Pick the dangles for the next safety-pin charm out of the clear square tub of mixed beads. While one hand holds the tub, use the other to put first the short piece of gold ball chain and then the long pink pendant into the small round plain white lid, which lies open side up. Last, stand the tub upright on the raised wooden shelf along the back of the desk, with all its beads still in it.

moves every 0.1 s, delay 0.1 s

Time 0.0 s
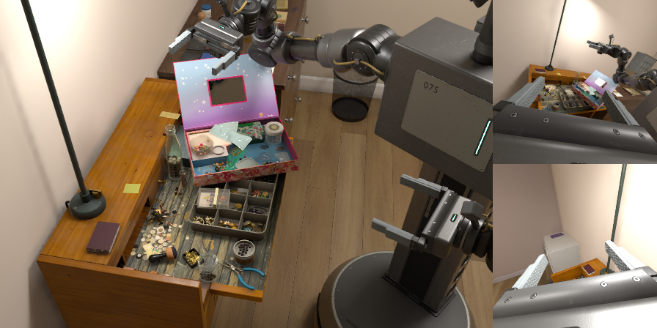C543 R471655499446507416416488553110e519699591 L567673410420507559558489580110e666708348

hold
R500498500 L500498500
R500492500e500492500 L500492500e500492500
R500484500e500485500 L500484500e501484500
R501478500e500478500 L501478500e500478500
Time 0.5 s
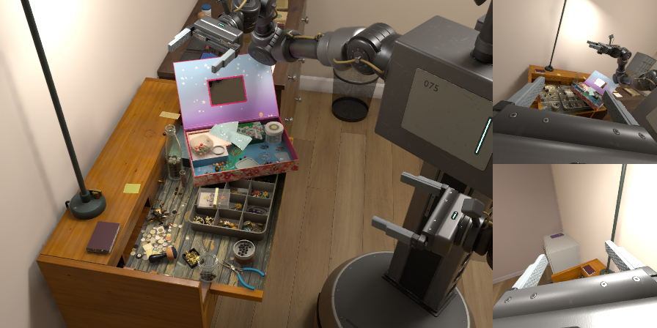C543 R471652499446507416416488553110e519698591 L566670410420507559558489580110e665706348

R501474500e498474501 L501474500e498475498
R500475500e498475501 L500476500e498477499
R500479500e500480500 L500480500e500480500
R500480500e500480500 L500479500e500480500
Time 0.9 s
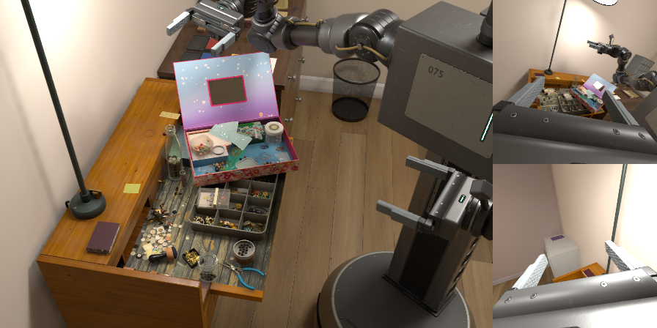C543 R471641499446507416416488553110e519685592 L567659410420507559558489580110e665694347

R500480500e500481500 L500480500e500480500
R500480500e500480500 L500481500e500480500
R500480500e500480500 L500480500e500480500
R500481500e501482500 L501481500e501481501
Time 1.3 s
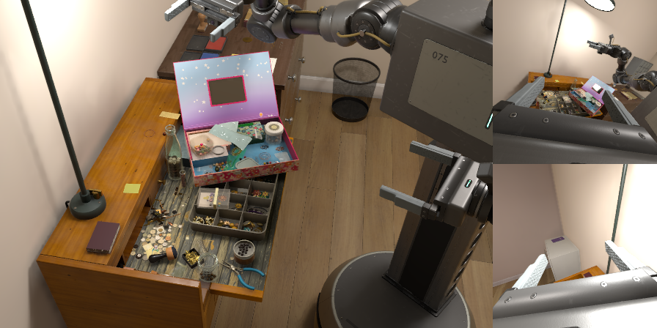C543 R471632499446507416416488553110e518676592 L567650410420507559558489580110e665685347

R500484500e502484499 L501484500e502483502
R501490500e503490499 L500490500e503488502
L500496500
R500499500
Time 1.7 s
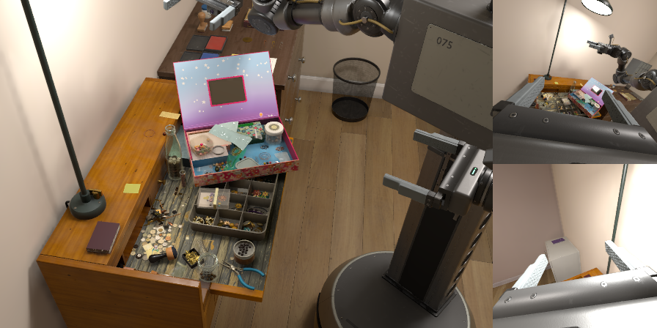C543 R472627499446507416416488553110e519672591 L567645410420507559558489580110e666680348

hold
hold
hold
R501511504501501498474
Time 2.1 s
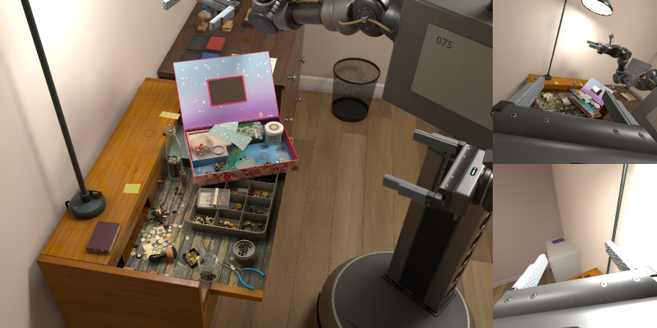C543 R471628499446507416416488553110e519672591 L567646409420507559558489580110e666680348

R501525508503503497500
R501539513504505495500
R501548516505505493500e525524506
R501553518506506492500e531522511
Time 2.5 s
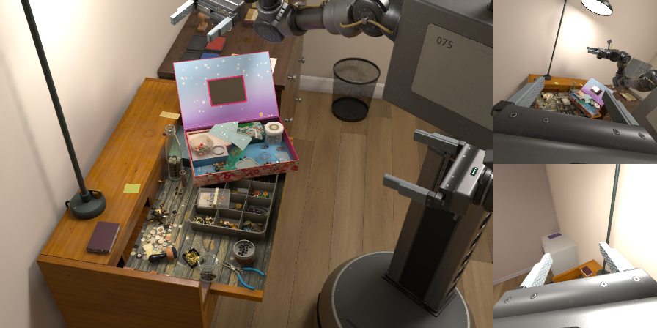C543 R472640503442514420418491557084e523678591 L567646409420507559558489580110e666680348

R502553518506506492500e531520510
R502552518505506492500e533516512
R502552517506506492500e533515511
R502552518506506493500e530518504
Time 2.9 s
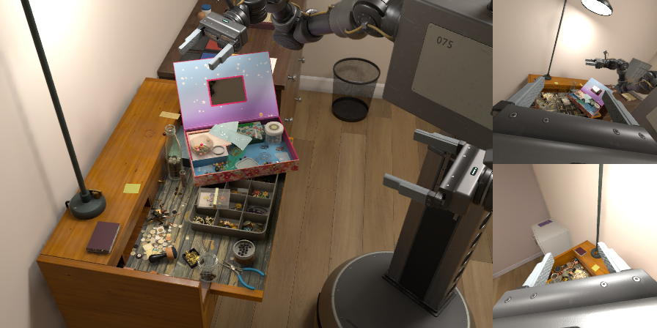C543 R472663511438527427423495564084e537688596 L567646410420507559558489580110e666680348

R502553518506506493500
R502554518506506492500
R502552518506506492500
R502552518506506492500
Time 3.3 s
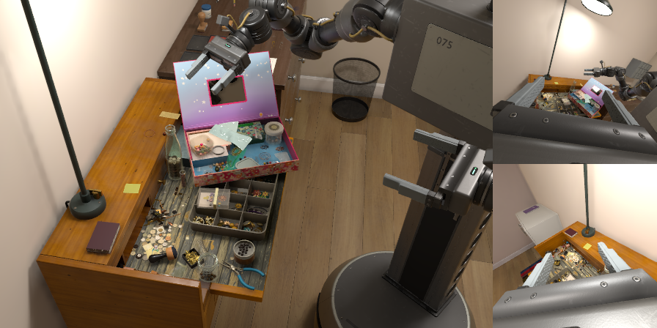C543 R473687519436540435428498570084e550696596 L567645410420507559558489580110e666680348

R502553519506506492500
R503553519506506492500
R503553518506507493500
R502553518506507493500
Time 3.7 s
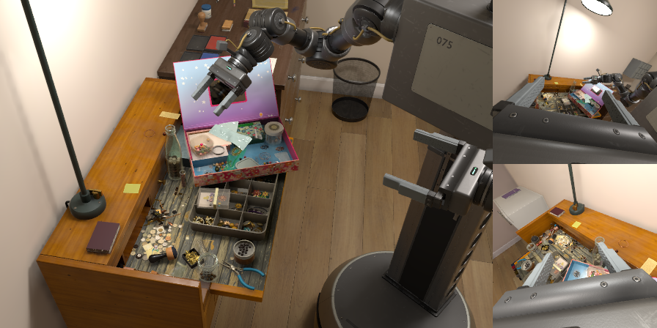C543 R475710527436553445435500576084e562704593 L567645410420507559558489580110e666680348

R502550518505506493500
R503542515504505493500
R502531511504504495500e510509491
R501516506
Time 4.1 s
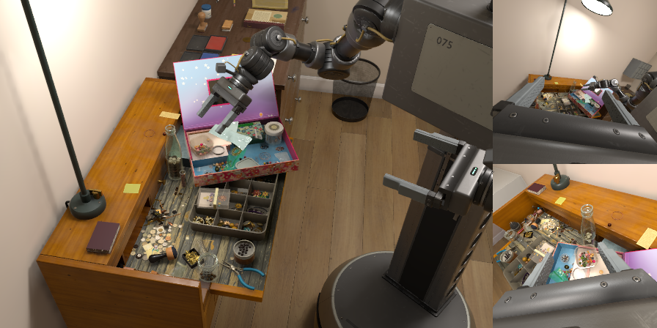C543 R476730534437563454441501581084e570710588 L567645410420507559558489580110e666680348

hold
hold
hold
hold
hold
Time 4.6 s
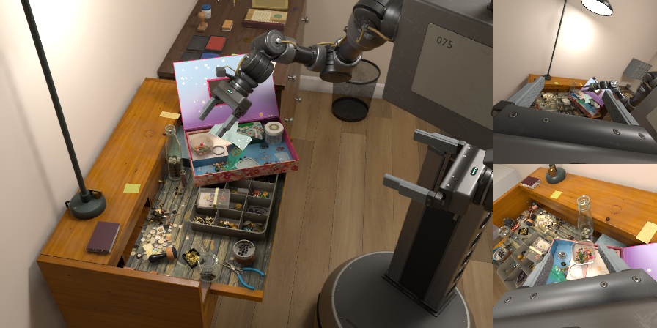C543 R476732535437564456442500581084e572711586 L567645410420507559558489580110e666680348

hold
R499499500
hold
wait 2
R495507499500500500489
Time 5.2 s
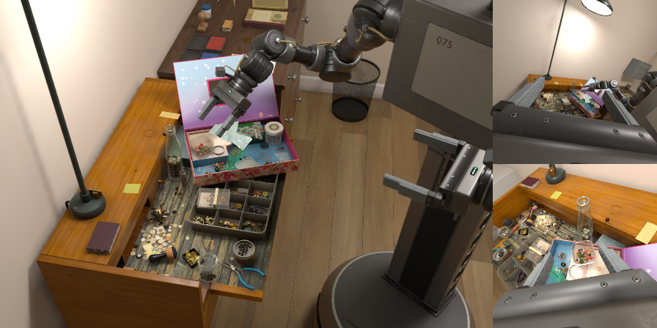C543 R476732535437564456442500581084e571711586 L567645410420507559558489580110e666680348

R490516498
R486523498
R484527497
R486526497
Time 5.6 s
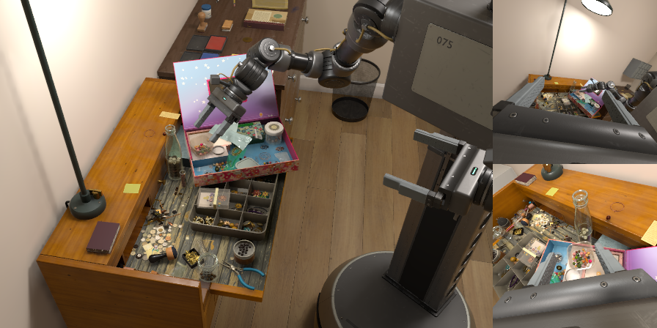C543 R471739534438564455442500581073e570714583 L567645410420507559558489580110e666680348

R490521497500501500500
R495516498
R497512499e501506491
R499506500e500504494
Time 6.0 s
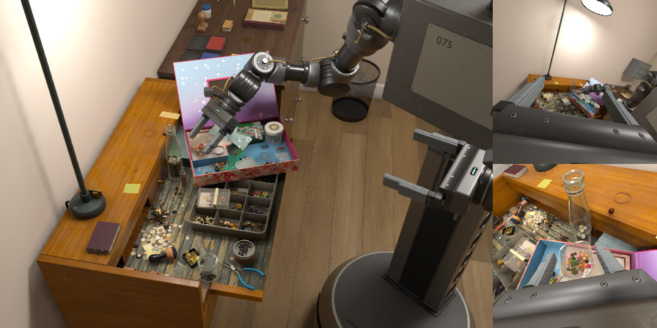C543 R467749533437564456442500582073e569718576 L567645410420507559558489580110e666680348

R500502500
R500500500
hold
R500499500500500500495
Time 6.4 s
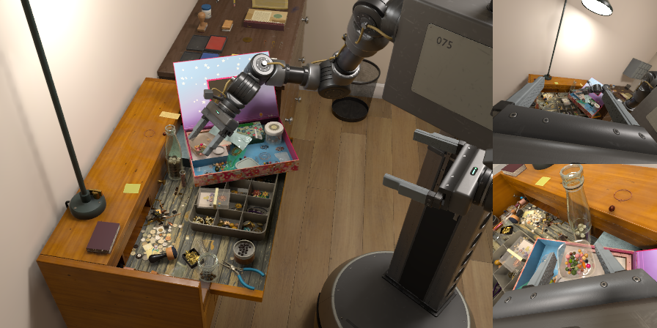C543 R467749533437564456443500582073e569719576 L567645410420507559558489580110e666680348

R500500500
R500500500500500500495
R500500500500500500495
R500500500500500500495
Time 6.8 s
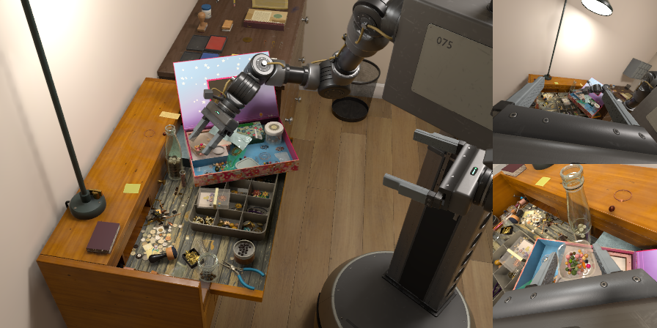C543 R467749533437564456443500582063e569719576 L567645410420507559558489580110e666680348

R500500500500500500495
R500500500500500500495
hold
R500500500500500500495
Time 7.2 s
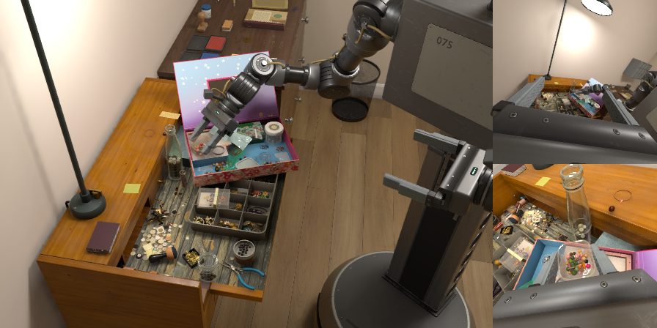C543 R467749533437564456443500582059e569719576 L567645410420507559558489580110e666680348

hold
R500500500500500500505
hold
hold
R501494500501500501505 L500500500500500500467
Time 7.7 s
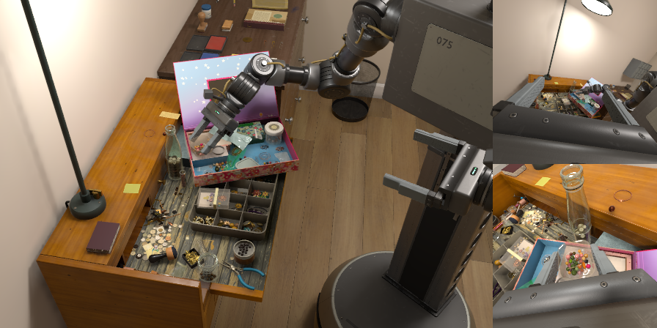C543 R467749533437564456443500582058e569719576 L567645410420507559558489580110e666680348

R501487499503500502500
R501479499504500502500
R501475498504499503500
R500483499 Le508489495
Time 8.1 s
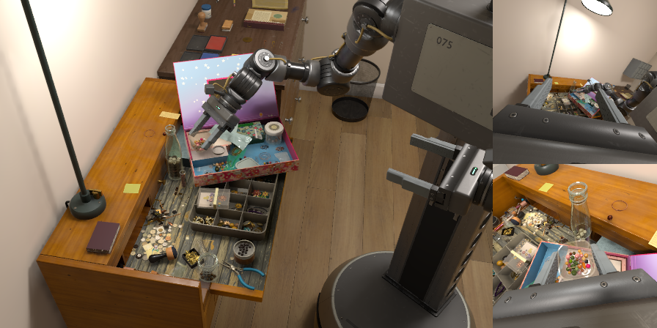C543 R467741532435564459442494581059e568717579 L567645410420507559558489580077e666680348

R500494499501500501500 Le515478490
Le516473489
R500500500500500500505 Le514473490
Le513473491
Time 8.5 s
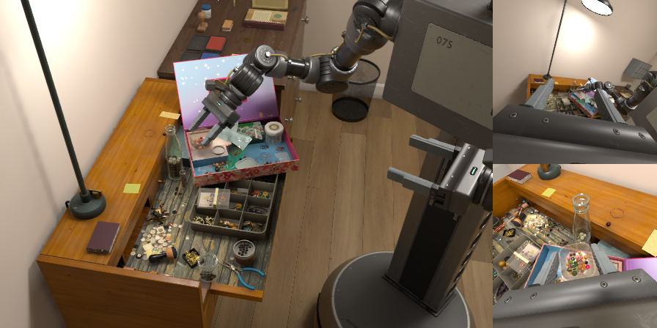C543 R467740532435564459442493581060e568716579 L567645410420507559558489580077e672670343

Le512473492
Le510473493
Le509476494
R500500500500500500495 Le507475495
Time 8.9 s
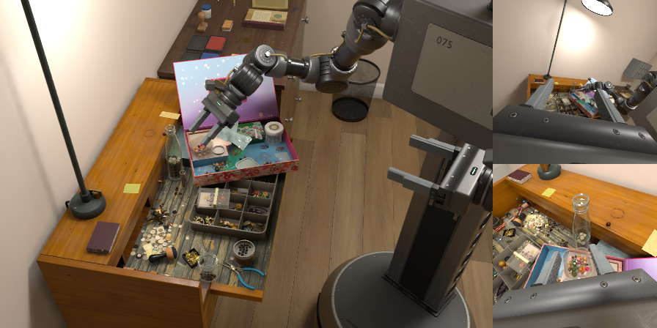C543 R467740532435564459442493581055e568716579 L567645410420507559558489581077e675661341

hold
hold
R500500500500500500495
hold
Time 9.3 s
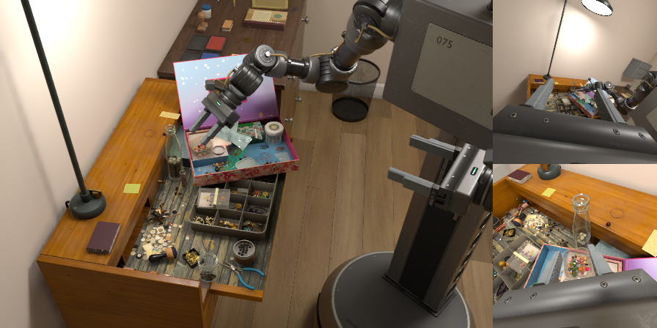C543 R467740532435564459442493581045e568716579 L567645409420507559558489580077e677654340

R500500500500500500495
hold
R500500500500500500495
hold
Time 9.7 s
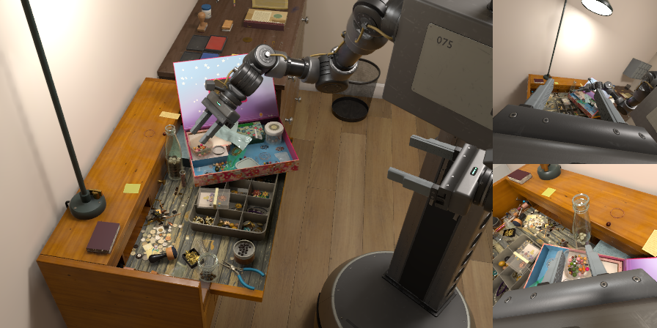C543 R467740532435564459442493581035e568716579 L567645410420507559558489580077e677654340

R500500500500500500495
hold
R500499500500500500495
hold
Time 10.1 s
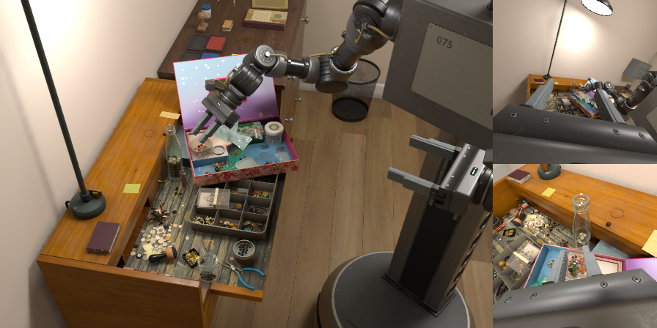C543 R467740532435564459442493581025e568716579 L567645410420507559558489580077e677654340

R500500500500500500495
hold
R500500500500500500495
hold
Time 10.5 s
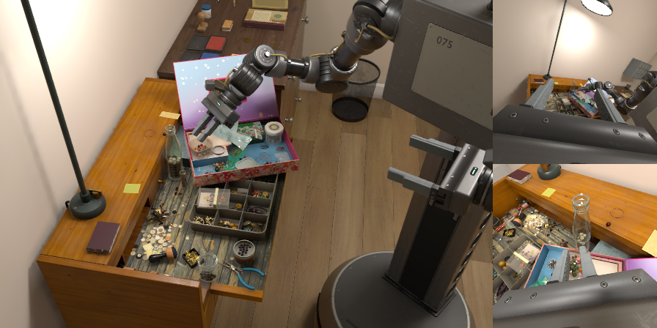C543 R467740532435564459442493581015e568716579 L567645410420507559558489580077e677654340

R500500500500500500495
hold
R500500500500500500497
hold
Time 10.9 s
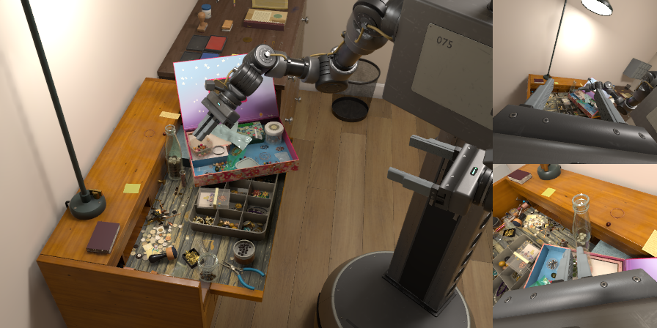C543 R467740532435564459442493581003e567716579 L567645410420507559558489580077e677654340

R501500500500500500540
R501500500500500500540
R500500500500500500540
R500499500500500500540
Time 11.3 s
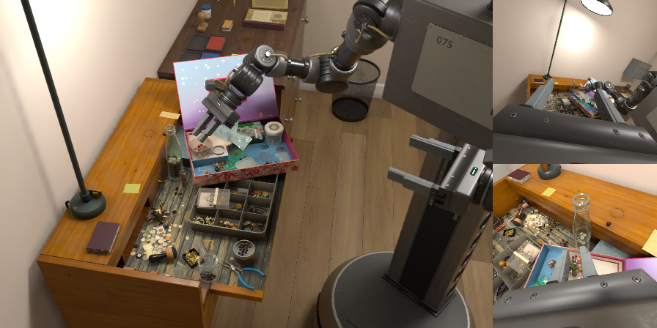C543 R467740532435564459442493581028e568716579 L567645410420507559558489580077e677654340

R500499500500500500538
hold
hold
hold
